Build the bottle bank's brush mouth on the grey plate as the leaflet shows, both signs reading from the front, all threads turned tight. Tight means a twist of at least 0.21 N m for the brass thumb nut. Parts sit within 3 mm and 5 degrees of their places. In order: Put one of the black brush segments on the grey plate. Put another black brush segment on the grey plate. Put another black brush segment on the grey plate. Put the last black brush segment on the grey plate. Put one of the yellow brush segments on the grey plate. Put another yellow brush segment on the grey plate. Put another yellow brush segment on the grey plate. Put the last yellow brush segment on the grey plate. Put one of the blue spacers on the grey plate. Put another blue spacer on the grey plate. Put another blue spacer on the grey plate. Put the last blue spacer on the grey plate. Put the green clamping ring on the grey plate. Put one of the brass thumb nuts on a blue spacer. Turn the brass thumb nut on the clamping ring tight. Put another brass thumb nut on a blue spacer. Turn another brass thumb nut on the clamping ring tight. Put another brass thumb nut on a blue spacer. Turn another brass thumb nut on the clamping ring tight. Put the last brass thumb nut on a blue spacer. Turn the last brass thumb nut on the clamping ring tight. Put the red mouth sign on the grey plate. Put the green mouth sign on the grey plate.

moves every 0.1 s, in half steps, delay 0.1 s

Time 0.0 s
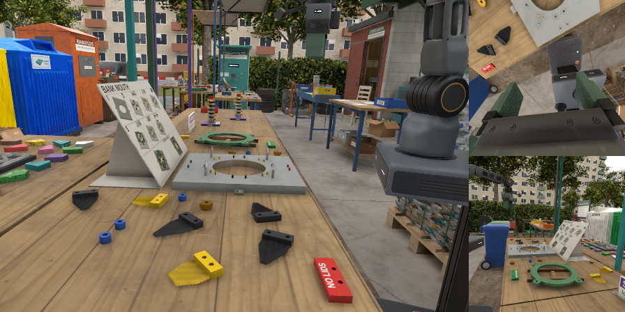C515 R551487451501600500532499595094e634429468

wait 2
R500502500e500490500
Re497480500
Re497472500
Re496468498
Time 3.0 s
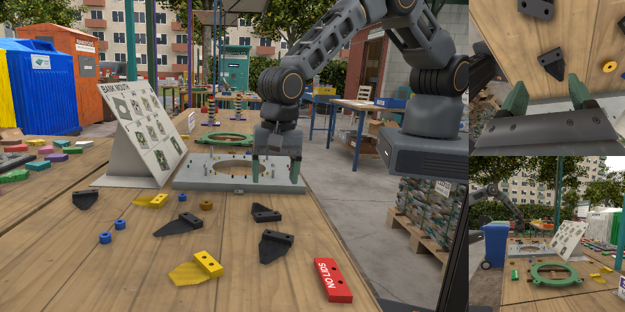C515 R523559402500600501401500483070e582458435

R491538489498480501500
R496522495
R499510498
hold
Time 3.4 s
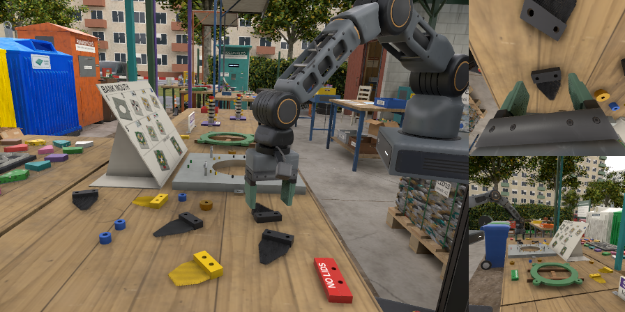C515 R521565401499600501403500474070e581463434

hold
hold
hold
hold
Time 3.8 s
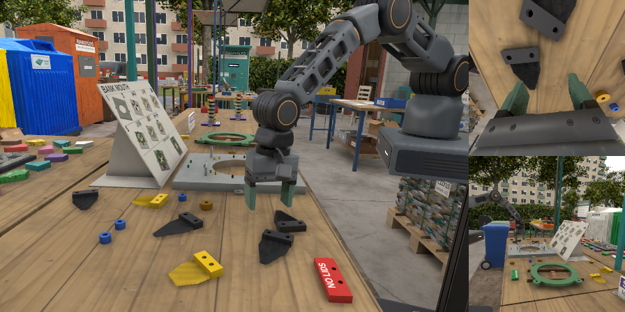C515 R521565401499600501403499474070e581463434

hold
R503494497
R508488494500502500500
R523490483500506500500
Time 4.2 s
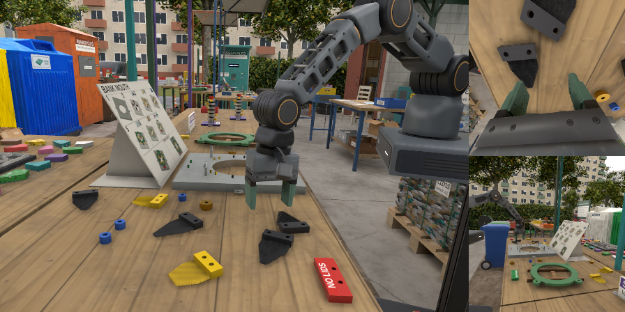C515 R522564400499600501403499475070e581462434

R535496473500508500500
R542500466500510500500
R541504468500510500500
R527506477500506500500
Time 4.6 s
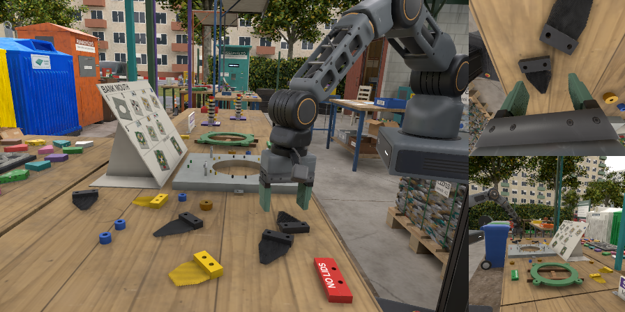C515 R532564393499600501402499482070e585459430

R515508487499504498500
R505508496
R502504499500500500500
R500500500
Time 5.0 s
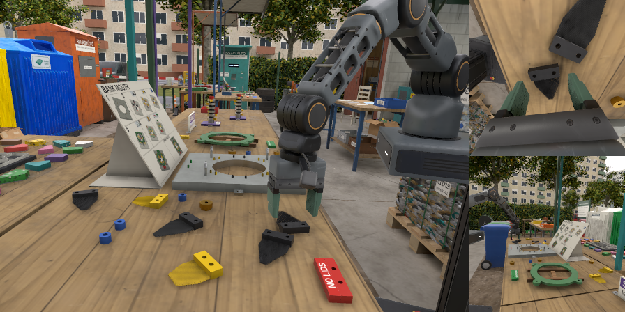C515 R533565392500600501401500484070e586459429

hold
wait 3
R503508500
R504518499
R504528499
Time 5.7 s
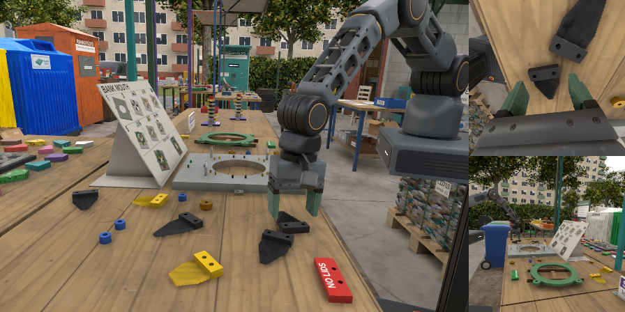C515 R533566392499600501401500484070e585460429

R502530499
R500526500
R500516500
R501508502
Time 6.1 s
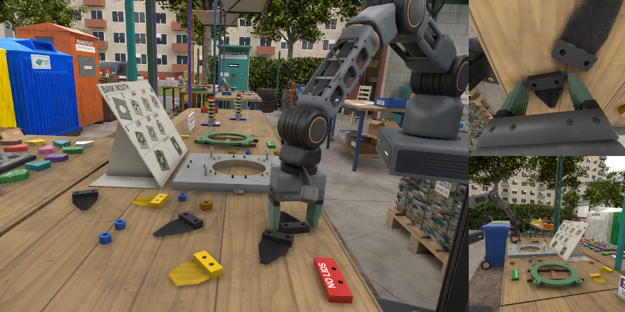C515 R533572392499600501401500483070e584464428

R500502500
hold
R500500500500500500476
hold
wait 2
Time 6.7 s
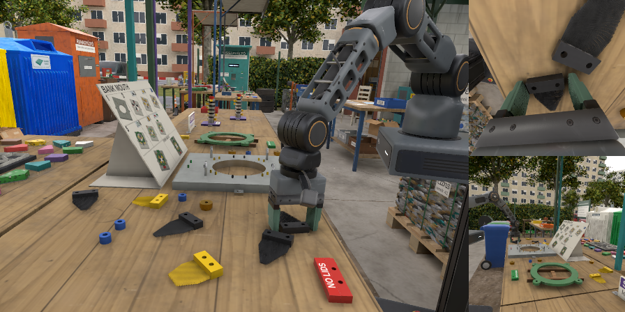C515 R533573392499600501401500483070e584464427

hold
hold
R500500500
hold
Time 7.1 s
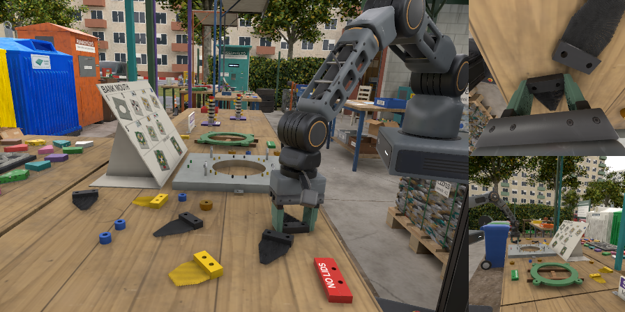C515 R533573392499600501401500483055e584464427

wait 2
R501486502
R500470503
R495446515
R486434530500502500500
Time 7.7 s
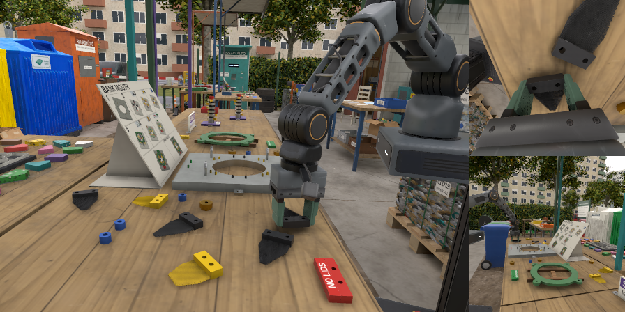C515 R533566393499600501401499483055e585459429

R477452556500504500500
R467480581500506500500
R457494600500508500500
R453498611502510499500
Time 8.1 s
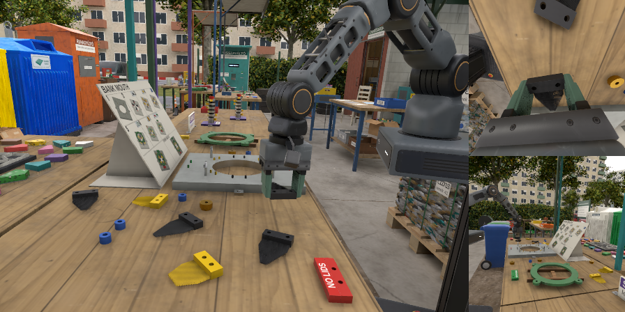C515 R524559413499600500401499489055e583454439

R451500615500512500500
R450500614500514500500
R451500613501512502500
R453500608501510502500
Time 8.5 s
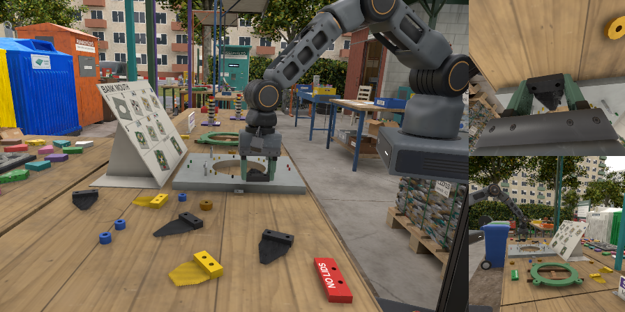C515 R515559435500600500400500497055e578454452

R460502595500508500500
R468504577502506499500
R481506548
R488508523
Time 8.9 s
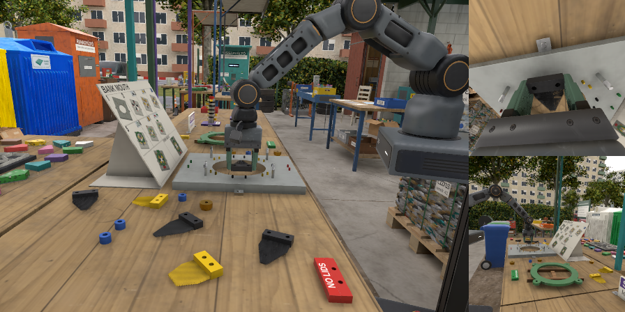C515 R508560451500600500400500502055e574458460

R495506510
R500504503
hold
hold
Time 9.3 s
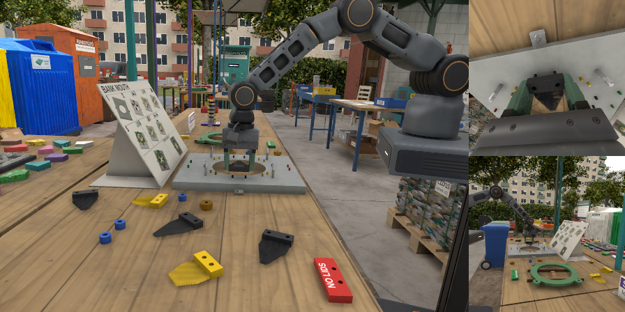C515 R507561453500600501400500502055e574459461

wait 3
R500502500
R500506500
R500510500
R500510500
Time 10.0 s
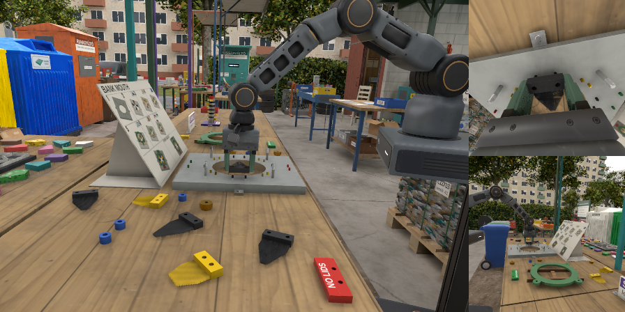C515 R507563452500600501400500502055e573460461

R502510499
R502510499
R500510500
R500510500
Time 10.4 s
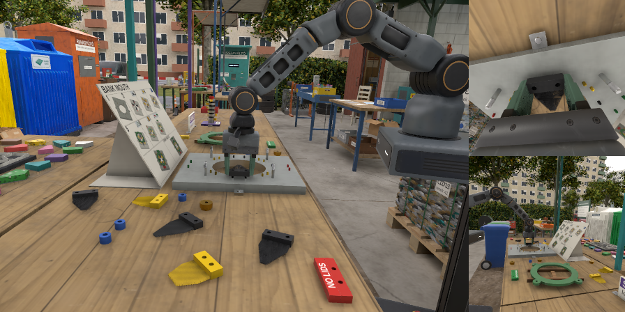C515 R507565452500600501400500502055e573461460

R501510502
R500508500
R500506500
hold
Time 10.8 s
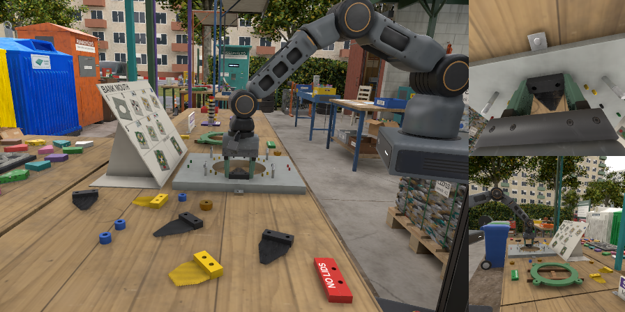C515 R507567452500600501400500502055e572462460

R500502500500500500500
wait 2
R501502502500500500510
R501502502500500500508
hold
R500502500
hold
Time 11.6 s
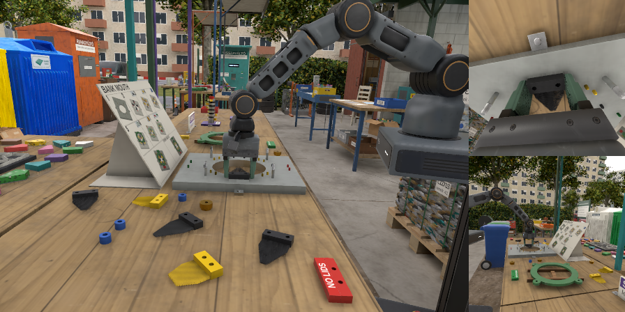C515 R507567452500600501400500502065e572462460

hold
hold
hold
R500486500
R500470500500500500507
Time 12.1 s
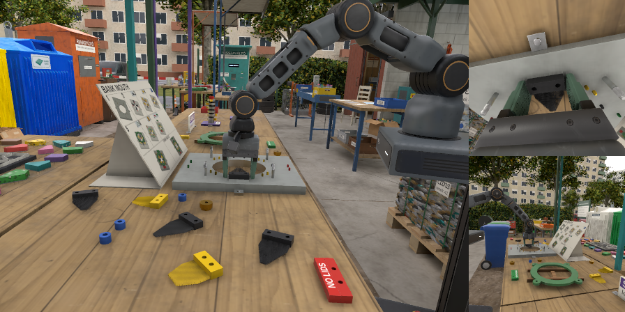C515 R507567452500600501400500502063e573461460

R500468500
R502476496
R504488480500502500500
R509496461500504500500
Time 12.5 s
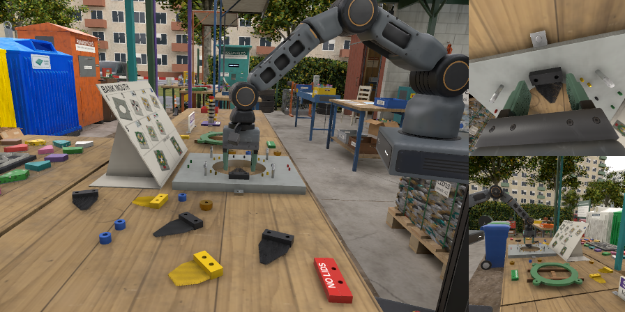C515 R508561451500600501400500502070e574458460

R516500429500508500500
R523500401500512500500
R528500382500518500500
R528500373500524500500
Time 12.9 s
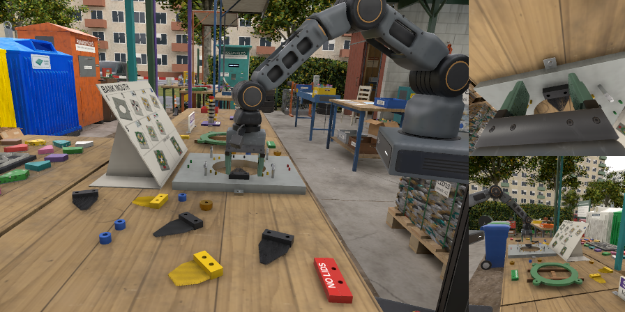C515 R512561434499600501400499510070e577458449

R529500370499526498500
R530500369499528498500
R531500371498526501500
R530500375498524501500
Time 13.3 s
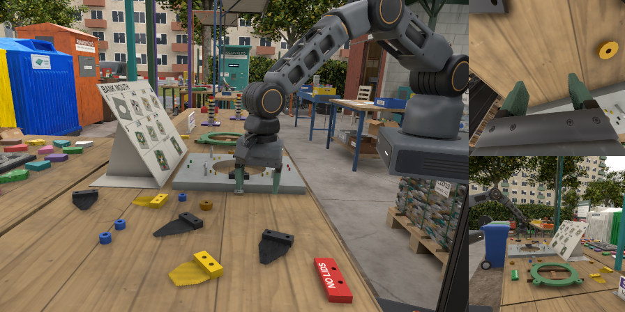C515 R518561405500600501404499530070e581462435

R524504387499518498500
R522508405499512498500
R515516437
R508520467498502501500
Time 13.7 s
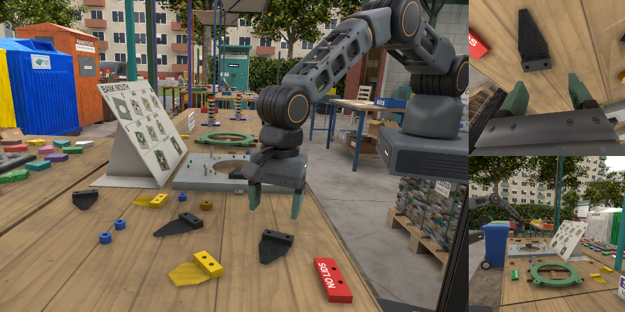C515 R524562382500600501409499541070e583470425

R502516487
R499510496
hold
hold
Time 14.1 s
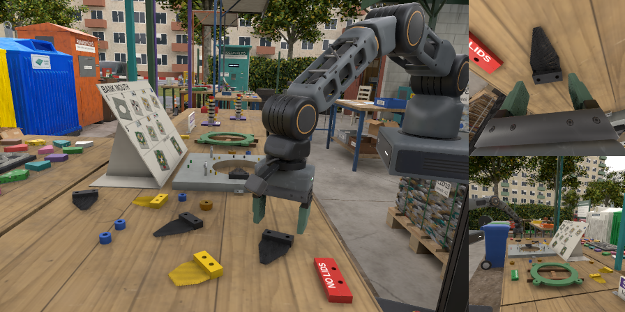C515 R524565379499600501409499541070e583473424

hold
hold
hold
R500508500
R498516501
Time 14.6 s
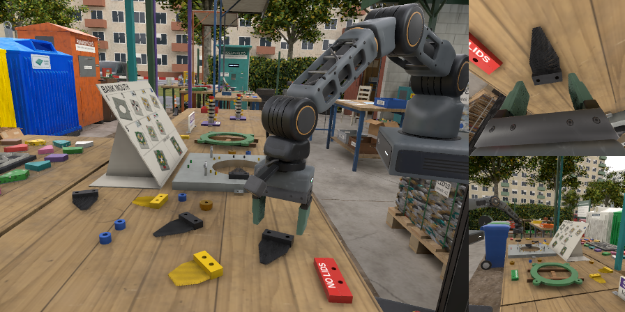C515 R524566379499600501409499541070e583473424

R498526501
R498530501
R501526502
R500516500
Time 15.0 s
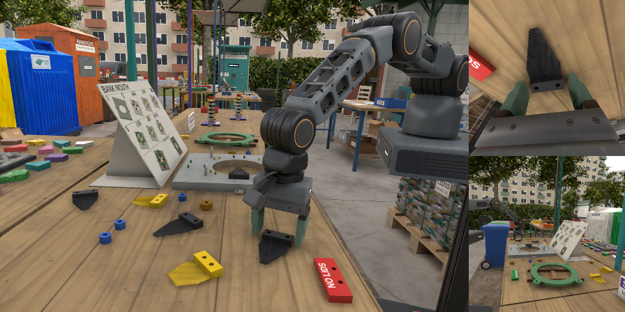C515 R524572379500600501409499541070e582477423

R500508500
hold
hold
R500500500500502500476
hold
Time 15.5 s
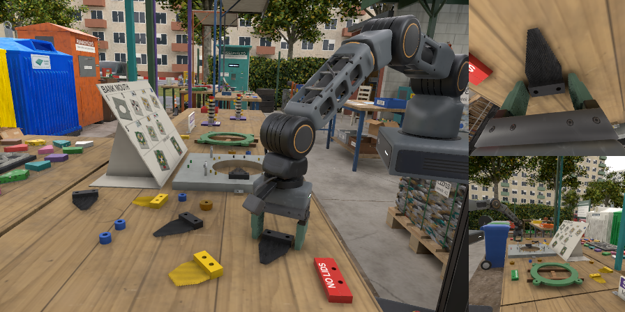C515 R524573379499600501409499541070e582478423

hold
hold
hold
hold
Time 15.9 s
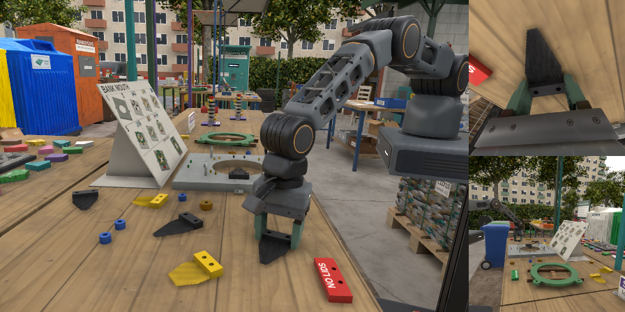C515 R524573379499600501409499542055e582478423

hold
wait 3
R498486501
R500466506
R503436519500502500500
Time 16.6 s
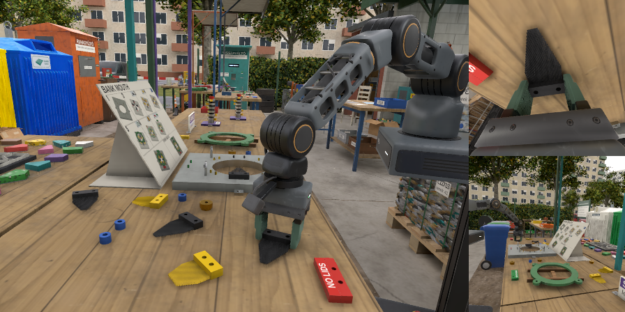C515 R524571380499600501409499542055e582475424

R506418535502506499500
R508428564502514499500
R508456593500522500500
R511480612499532498500
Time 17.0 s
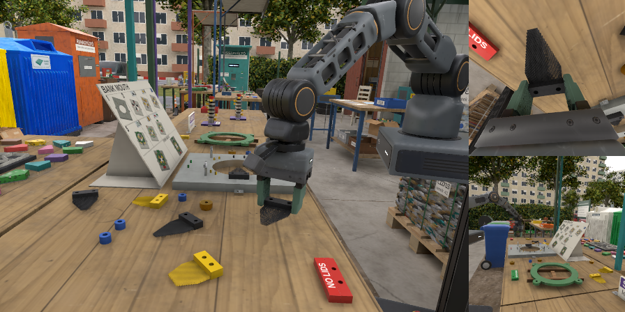C515 R525556390499600501413499549055e585458432

R513494623500540497500
R514500627502548499500
R514500627500554500500
R514500627500558500500
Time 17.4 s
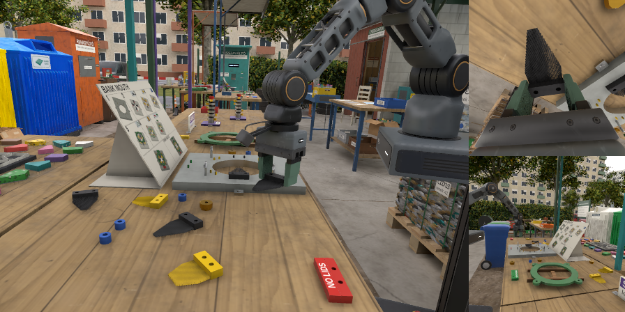C515 R528554417500600500433500574055e586446445

R513500626502558499500
R513500626502556499500
R513500626500554500500
R513502626500546500500
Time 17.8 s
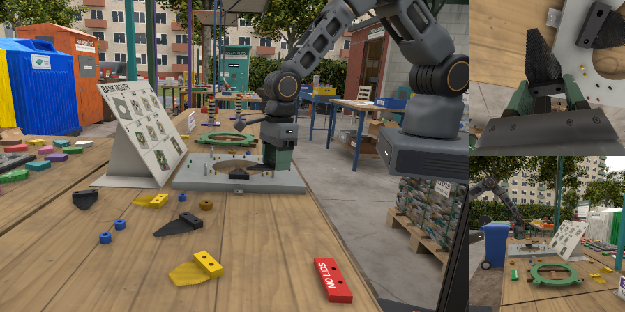C515 R531554445501600500471500596055e587441459

R512502622503538500500
R510508607503530500500
R507516586500520500500
R506526556502512499500
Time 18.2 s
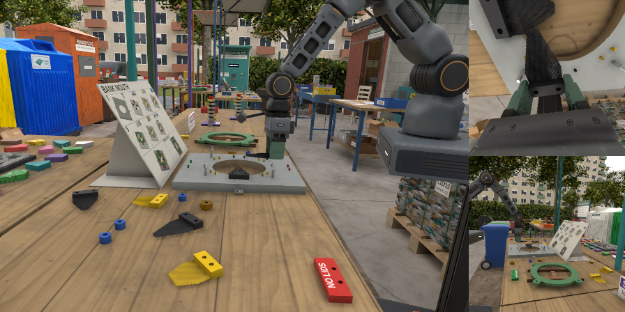C515 R533555470500600500498500600055e587440471

R502532530
R499526511
R500514503500500500500
R500506500
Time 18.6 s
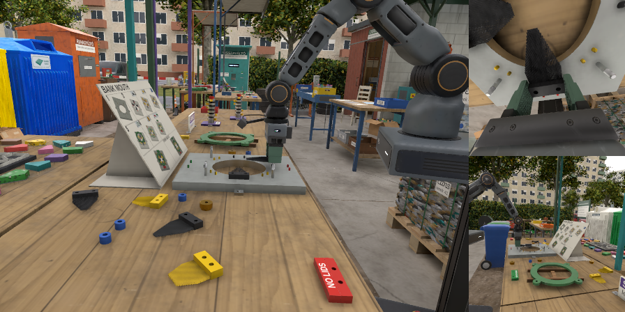C515 R533561476501600501502499600055e584443473

hold
hold
R500500500
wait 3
R500502500
R500506500
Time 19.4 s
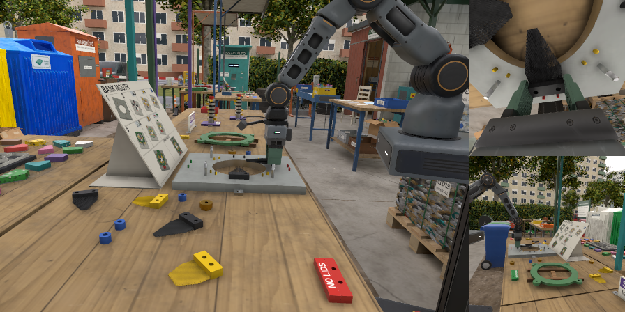C515 R534562476501600501502499600055e584443473

R500508500
R502508499
R502508499
R500510500500502500500
